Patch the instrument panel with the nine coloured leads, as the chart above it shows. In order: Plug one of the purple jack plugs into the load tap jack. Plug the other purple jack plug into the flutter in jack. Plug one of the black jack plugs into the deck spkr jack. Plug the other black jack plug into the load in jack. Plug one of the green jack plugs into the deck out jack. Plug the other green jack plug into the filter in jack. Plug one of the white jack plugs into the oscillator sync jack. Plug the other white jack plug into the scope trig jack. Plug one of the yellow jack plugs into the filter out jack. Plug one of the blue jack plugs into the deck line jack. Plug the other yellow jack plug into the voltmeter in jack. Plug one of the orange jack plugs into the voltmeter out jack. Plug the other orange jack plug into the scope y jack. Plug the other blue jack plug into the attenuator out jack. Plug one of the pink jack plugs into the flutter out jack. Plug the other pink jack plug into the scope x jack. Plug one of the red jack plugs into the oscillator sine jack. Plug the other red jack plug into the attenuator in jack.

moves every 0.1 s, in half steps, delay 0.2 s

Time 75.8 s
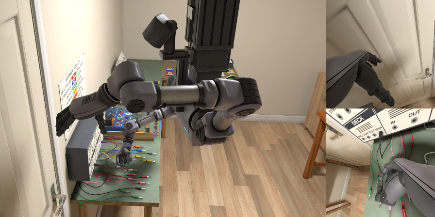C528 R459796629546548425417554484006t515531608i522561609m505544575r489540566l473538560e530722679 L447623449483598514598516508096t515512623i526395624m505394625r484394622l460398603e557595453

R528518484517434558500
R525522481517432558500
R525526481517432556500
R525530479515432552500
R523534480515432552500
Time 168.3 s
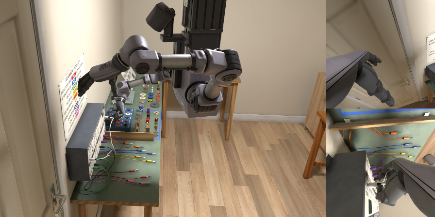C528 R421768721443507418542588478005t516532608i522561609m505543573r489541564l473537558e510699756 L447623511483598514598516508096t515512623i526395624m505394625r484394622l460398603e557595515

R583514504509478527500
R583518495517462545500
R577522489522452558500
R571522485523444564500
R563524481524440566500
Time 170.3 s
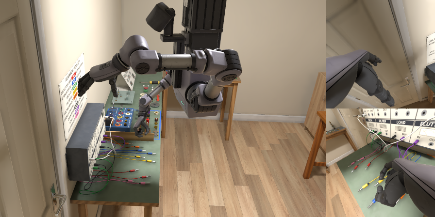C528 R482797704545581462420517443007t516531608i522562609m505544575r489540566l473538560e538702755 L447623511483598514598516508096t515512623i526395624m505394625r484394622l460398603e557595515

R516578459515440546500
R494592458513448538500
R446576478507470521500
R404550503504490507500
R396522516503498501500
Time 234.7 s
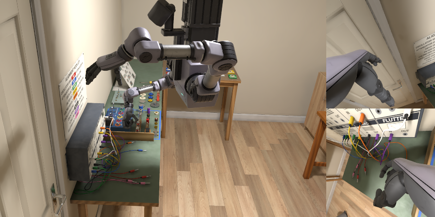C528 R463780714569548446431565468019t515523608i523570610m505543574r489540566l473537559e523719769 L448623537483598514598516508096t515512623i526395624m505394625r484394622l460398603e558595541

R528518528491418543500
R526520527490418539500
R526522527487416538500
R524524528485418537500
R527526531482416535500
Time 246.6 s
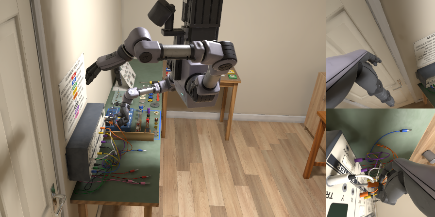C528 R430769700442507419545586476000t514537608i521551610m505544567r488542559l473539554e524722766 L448623537483598514598516508096t515512623i526395624m505394625r484394622l460398603e558595541

hold
hold
hold
hold
hold
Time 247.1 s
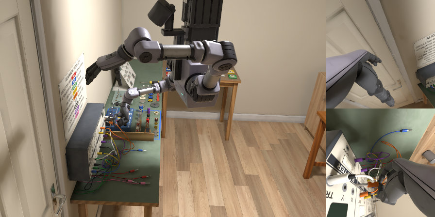C528 R430769700442507419545586476000t514537608i521551610m505544566r488542559l473539554e524722766 L448623537483598514598516508096t515512623i526395624m505394625r484394622l460398603e558595541

hold
hold
hold
hold
hold
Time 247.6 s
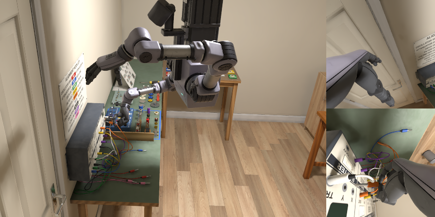C528 R430769700442507419545586476000t514537608i521551610m505544566r488542559l473539554e524722766 L448623537483598514598516508096t515512623i526395624m505394625r484394622l460398603e558595541

hold
hold
hold
hold
hold
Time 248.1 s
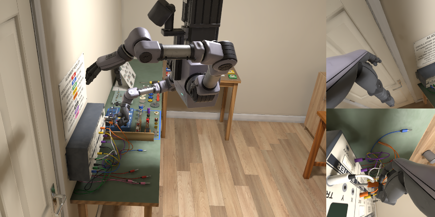C528 R430769700442507419545586476000t514537608i521551610m505544566r488542559l473539554e524722766 L448623537483598514598516508096t515512623i526395624m505394625r484394622l460398603e558595541

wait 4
R492500501504510507500
R483500499508518510500
R482500497507514508500
R483500499
R485498501
R490500501
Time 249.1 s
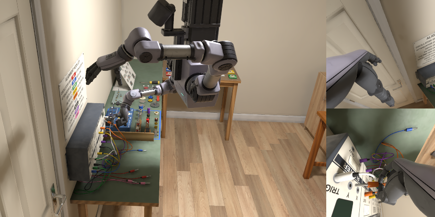C528 R427769700435507424538590476000t514537608i521551610m505544566r488542559l473539554e527725763 L448623537483598514598516508096t515512623i526395624m505394625r484394622l460398603e558595541

R492500501
R492500503
R496500512499496498500
R501498523499494498500
R500494532499492498500
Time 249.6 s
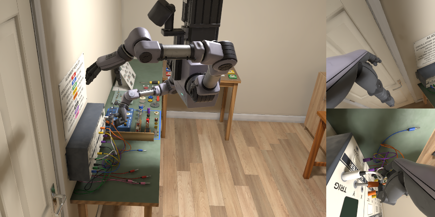C528 R425769701436507424538589476000t514537608i521551610m505544566r488542559l473539554e525725763 L448623537483598514598516508096t515512623i526395624m505394625r484394622l460398603e558595541

R496496533499492498500
R489494529499492498500
R487494523500492500500
R487496513498494501500t502506497i499494497
R493498504t502507497
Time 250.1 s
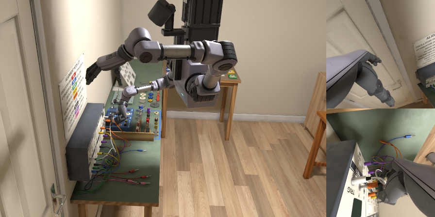C528 R424768708441508419541588478000t514537609i521552609m505544566r488542559l473539554e520718770 L448623537483598514598516508096t515512623i526395624m505394625r484394622l460398603e558595541

R496498501500500500500t503508496i500493496
Ri500492496
Rt503509495i499491495
Rt503510495m500501499r500500499l500500499
Ri499490494
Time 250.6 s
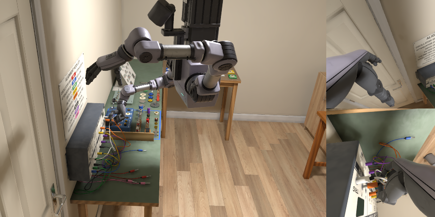C528 R424768709442508419542588479000t514537609i521552610m505544566r488542559l473539554e519718770 L448623537483598514598516508096t515512623i526395624m505394625r484394622l460398603e558595541

Rt503511494
Rt503512494i499489493m500500499r500501499l500501499
hold
hold
Rt504512493i499488492m500501498r500500499l500500499
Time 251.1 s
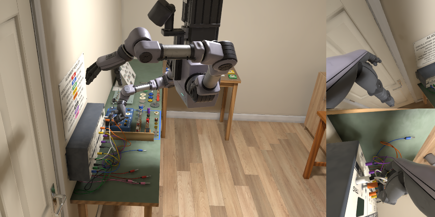C528 R424768709442508419542588479000t513538609i521552610m505544565r488543557l472540552e519718770 L448623537483598514598516508096t515512623i526395624m505394625r484394622l460398603e558595541

hold
R496500499
R491498499
R483496499
R477494499501500502500
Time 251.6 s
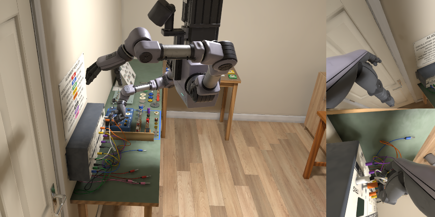C528 R423768709442508419542588479000t513538609i521552610m505545563r488543556l472540551e519718770 L448623537483598514598516508096t515512623i526395624m505394625r484394622l460398603e558595541

R472490497499500504500
R467488496
R465486497500500506500
R465486495
R469486496
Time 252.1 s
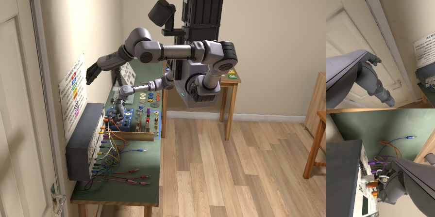C528 R420768708443507418541588478000t513540608i521553609m505545563r488543556l472540551e516720767 L449623537483598514598515508096t515512623i526395624m505394625r484394622l460398603e559595541

R469484496
R473488496
R481494500501500502500
R491498503
R497500505500500500500
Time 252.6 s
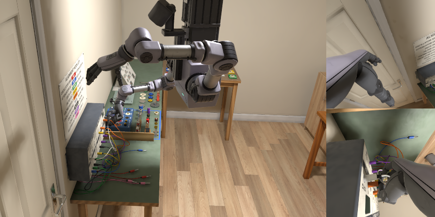C528 R420768708442507419542588478000t514540607i521554609m505545563r488543556l472540551e516721767 L449623537483598514598515508096t515512623i526395624m505394625r484394622l460398603e559595541

R503502503
hold
hold
hold
Rt504510494i499489493m500499500
R503500503t503504497i500496497m500499504r500499503l500499503
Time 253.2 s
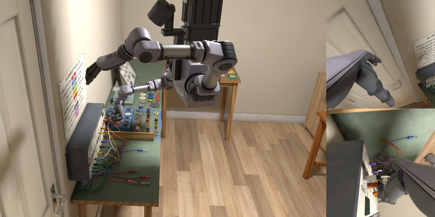C528 R420768709442507419542588478000t513539608i521552610m505545563r488543556l472540551e516720767 L448623537483598514598516508096t515512623i526395624m505394625r484394622l460398603e558595541

R506500504t502496499i500506499m500499508r500499505l500499505
R508498510t502493500i501510500m500501508r500497507l501498508
R511498520t502493500i501510500m500500507r500498507
R518498528m500499507r500499505
R547500520t500498500i500501500
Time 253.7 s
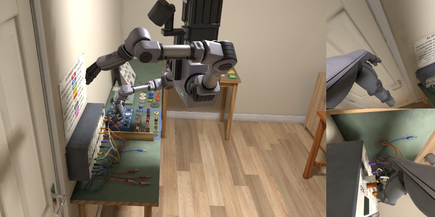C528 R421768710442507419542588478003t515534608i522559609m505545571r489540563l473538558e517718770 L448623537483598514598516508096t515512623i526395624m505394625r484394622l460398603e558595541

R581500509m500499503
R614500500m500500499
R630502497
R630512499503494508500m500500498
R622522499506484519500
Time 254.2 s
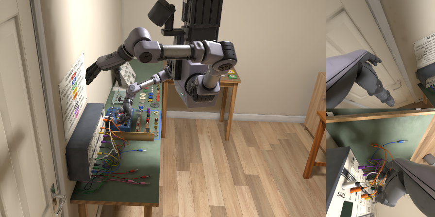C528 R440768713442507419542588478007t515531608i522562609m505543576r489540566l473537560e524695785 L448623537483598514598516508096t515512623i526395624m505394625r484394622l460398603e558595541

R596528502515466537500m500500499
R565528504522450554500
R544528504523442562500
R537528503523440564500
R532528502523440562500
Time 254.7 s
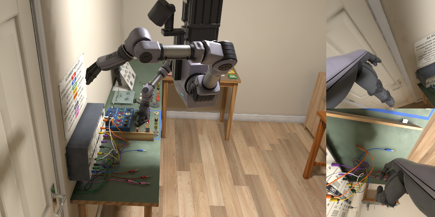C528 R466774713465503406515599498007t515531608i522562609m505543574r489540566l473537560e530688788 L448623537483598514598516508096t515512623i526395624m505394625r484394622l460398603e558595541

R530526503523440562500
R526526502520440561500
R526526502521438563500
R523526499518438561500
R523526501518436559500
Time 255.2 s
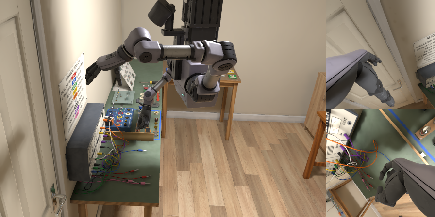C528 R476782714515516402456590508007t515531608i522562609m505543574r489540566l473537560e538697784 L448623537483598514598516508096t515512623i526395624m505394625r484394622l460398603e559595541

R521526499517436558500
R521526499518436559500
R520528497517434558500
R520528496516434556500
R518530496515432556500
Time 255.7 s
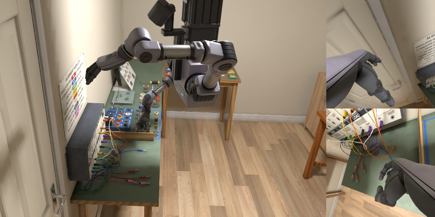C528 R484790715549549428418554481007t515531608i522562609m505543574r489540566l473537560e542706778 L448623537483598514598516508096t515512623i526395624m505394625r484394622l460398603e558595541

R518532496513430557500
R517534494513430557500
R516538492512430555500
R515542493511430553500
R510548492511430551500
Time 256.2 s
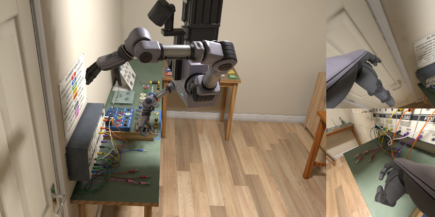C528 R488800715547582468427516434007t515531608i522562609m505543574r489540566l473537560e549716768 L448623537483598514598516508096t515512623i526395624m505394625r484394622l460398603e558595541

R497566491509436547500
R479578488508448537500
R439568493505468522500
R400548504
R394524512501498502500
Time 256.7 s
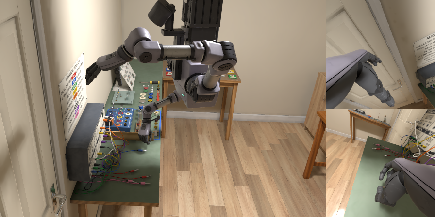C528 R486817714521598494469501405007t515531608i522562609m505543574r489540566l473537560e547731750 L448623537483598514598516508096t515512623i526395624m505394625r484394622l460398603e558595541

R423508509
R462502506
hold
hold
hold
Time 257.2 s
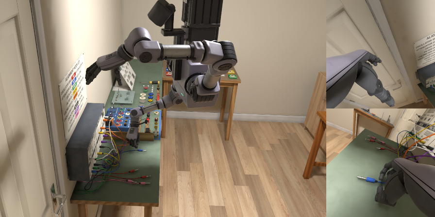C528 R466822715519598495471501404007t515531608i522562609m505543574r489540566l473537560e532736745 L448623537483598514598516508096t515512623i526395624m505394625r484394622l460398603e558595541

hold
hold
hold
R503508489500498500500
R506516479
R509524476500498500500
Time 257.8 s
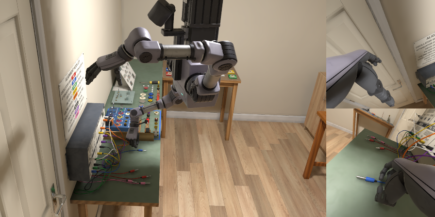C528 R467822715519598495472501404007t515531608i522562609m505543574r489540566l473537560e532737744 L448623537483598514598516508096t515512623i526395624m505394625r484394622l460398603e558595541

R506528481
R503526489
R501520496
R501512502
hold
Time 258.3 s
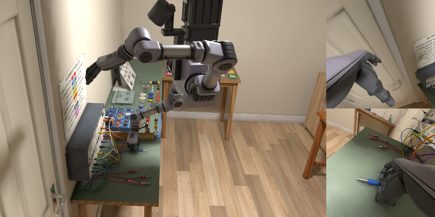C528 R468829711519598496473501404007t515531608i522562609m505543574r489540566l473537560e531740738 L448623537483598514598516508096t515512623i526395624m505394625r484394622l460398603e558595541

Rt500500501
hold
Rt500501501i500499501
Rt499504501i499496501
R499502498498502501500
R500502500500504500500i499495500
R502502499500504500500t500503500i500495500
R502502499500504500500i500495500
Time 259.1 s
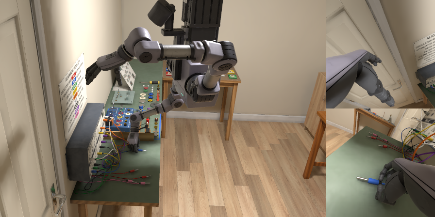C528 R468829711519598495472501404000t516535608i522557610m505543574r489540566l473537560e531739738 L448623537483598514598516508096t515512623i526395624m505394625r484394622l460398603e558595541

Rt500503500i500495500
R502502499500502500500t500501499i500498498
R504500501500504500500t501506497i500493496m500500497r500500497l500500498
R516484499t501511495i499489493
R533464497t501510496i499490495m500500497r500500497l500500497
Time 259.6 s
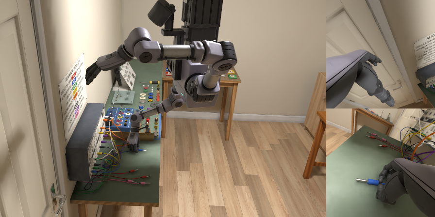C528 R468829711519598495469501405000t515537608i521553609m505543574r489540566l473537559e532739738 L448623537483598514598516508096t515512623i526395624m505394625r484394622l460398603e558595541

R563452494t501506498i499494497m500500497r500500497
R585448491499502498500t502505498m500500497r500500497l500500498
R577430491497512491500t502507497i499493496m500500497r500500497l500500498
R547412495496526480500t502508496i499492495m500500497r500500497l500500498
R511416501492542469500t502509496i499491495m500500497l500500498
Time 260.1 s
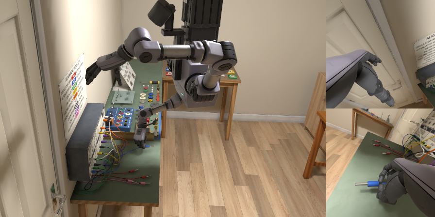C528 R484816709521598494465501406000t514537608i521552609m505543569r489540560l473537556e550732747 L449623537483598514598516508096t515512623i526395624m505394625r484394622l460398603e558595541

R494434500489556460500t503510496i499490494m500500497r500501497l500501498
R481448500489562453500t503511495i499489493m500500497l500501498
R477454501488562451500t503512495l500501498
R475460502487562449500m500501498r500501499
R475464502485562450500r500502499l500501499
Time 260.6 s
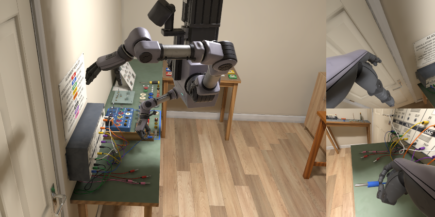C528 R484798708545584470428514432000t514538608i521552609m505544564r488541557l473538553e549721763 L448623537483598514598516508096t515512623i526395624m505394625r484394622l460398603e558595541

R475468500486560452500
R473470503487560449500
R473472501485558450500
R473474501485558450500
R475478500487552454500
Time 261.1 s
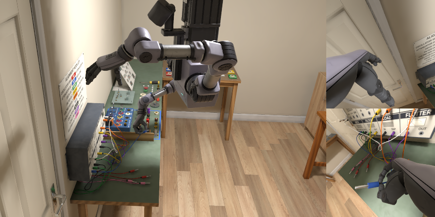C528 R477788707551555434415546473000t513538608i521552609m505545563r488543556l472539552e542715771 L448623537483598514598516508096t515512623i526395624m505394625r484394622l460398603e558595541

R478482499489544460500
R483486499490534470500t504510495i499490494l500501499
R487490500493524479500t503506497i499493496
R492496501496512489500t503505498i499494497
R497498499499504496500
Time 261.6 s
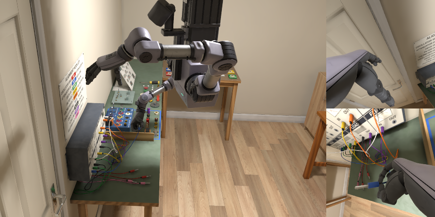C528 R471783706537533413429570496000t513538608i521552610m505545563r488543556l472540551e540711775 L448623537483598514598516508096t515512623i526395624m505394625r484394622l460398603e558595541

hold
hold
hold
B500501500
B502507500
B505518500
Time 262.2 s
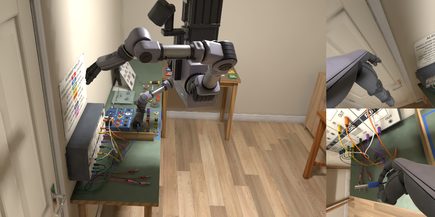C528 R471783706536532413430572497000t513538608i521552610m505545563r488543556l472540551e540711775 L448623537483598514598516508096t515512623i526395624m505394625r484394622l460398603e559595541

B508531500
B511543500
B513553500
B515559501
B516562501
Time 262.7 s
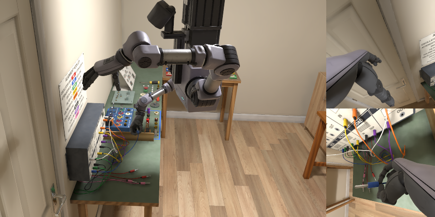C528 R471783688536532413430571497000t513538608i521552610m505545563r488543556l472540551e539711757 L448623519483598514598516508096t515512623i526395624m505394625r484394622l460398603e558595522

B516561500
B515558500
B513552500
B512545500
B509534500
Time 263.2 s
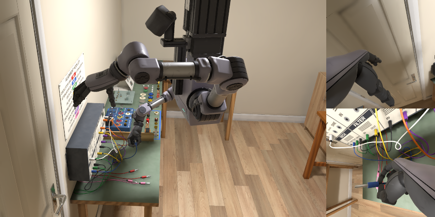C528 R470783655537532413430571497000t513538608i521552610m505545563r488543556l472540551e539711724 L448623486483598514598516508096t515512623i526395624m505394625r484394622l460398603e558595490

B505521500
hold
hold
hold
hold
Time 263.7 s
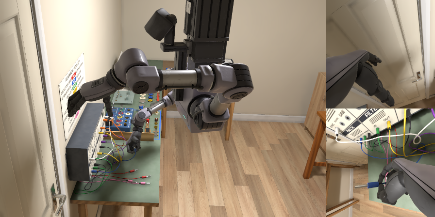C528 R470783645537532413430571497000t513538608i521552610m505545563r488543556l472540551e539711714 L448623476483598514598516508096t515512623i526395624m505394625r484394622l460398603e558595480

hold
hold
hold
hold
R496496499497508492500
R489494497494518483500
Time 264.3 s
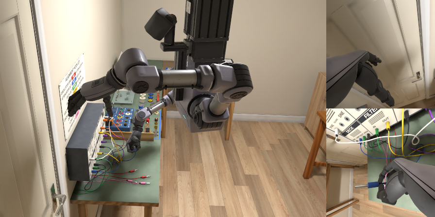C528 R470783645537532413430571497000t513538608i521552610m505545563r488543556l472540551e539711714 L448623476483598514598516508096t515512623i526395624m505394625r484394622l460398603e558595480

R480488498492530469500
R476486497489538460500
R470482497484548453500
R465480497482554447500
R463480497481554443500t503507497i499493496
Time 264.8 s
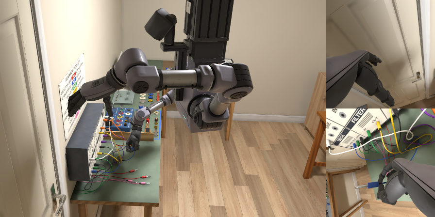C528 R465780644520518404450587506000t513538608i521552610m505545563r488543556l472540551e537710715 L448623476483598514598516508096t515512623i526395624m505394625r484394622l460398603e558595480

R461480498481552443500t503508496i499492495
R459480497480552441500t503509496i499491494
R455480498480552439500t503511495i499490493
R451482497480554439500t503509496i499491494
R446482497479550442500t504510495i499490493
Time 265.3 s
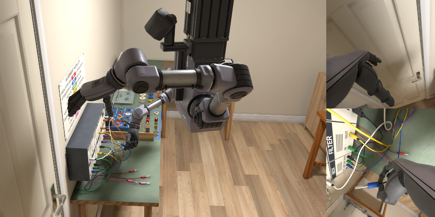C528 R453774643477502403503600501000t513538608i521552610m505545563r488543556l472540551e533709716 L448623476483598514598516508096t515512623i526395624m505394625r484394622l460398603e558595480

R440484497480544447500t504511495i499489493
R436486498484534459500t504512494i499488492
R436490498492520475500
R441494499
R462496500t504510495i499490494
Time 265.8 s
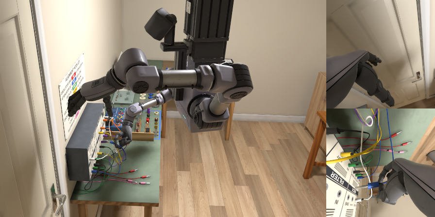C528 R437770643443506418543587477000t513538608i521551610m505545563r488543556l472540551e526715712 L448623476483598514598516508096t515512623i526395624m505394625r484394622l460398603e558595480

R485500501t503506497i499493496
Rt503505498i499495497
R500500500
hold
hold
